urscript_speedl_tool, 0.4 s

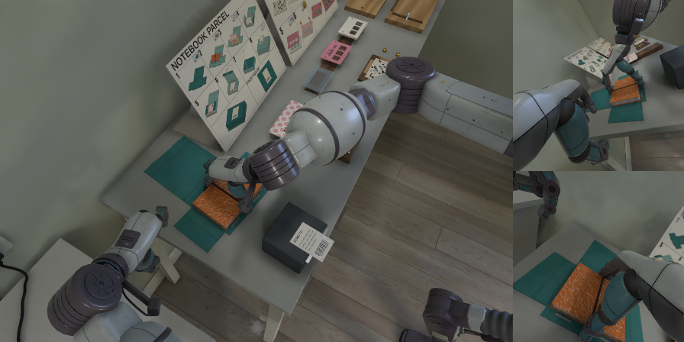R -66 808 457, -1 100 2, -80 -2 60, 116, tips 22 -9 153, 30 127 155, 6 128 155. L -210 744 296, 4 96 27, -15 28 -95, 40, tips 22 -17 146, 22 -99 146, 8 -54 93. Base. Camera 836, 1 84 55, 100 -1 0

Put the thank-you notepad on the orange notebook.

speedl(in_tool([-0.106, 0.000, -0.101, 0.01, 0.01, -0.44]), a=5) # right
rq_move(1) # right
set_thumb([-0.001, -0.009, -0.002]) # right
set_index([0.000, 0.003, -0.003]) # right
set_middle([0.000, 0.003, -0.001]) # right
speedl(in_tool([0.000, 0.000, 0.000, 0.00, 0.00, 0.00]), a=5) # left
rq_move(170) # left
set_thumb([0.000, 0.000, 0.000]) # left
set_index([0.000, 0.000, 0.000]) # left
set_middle([0.000, 0.000, 0.000]) # left
set_base([0.000, 0.000, 0.000])
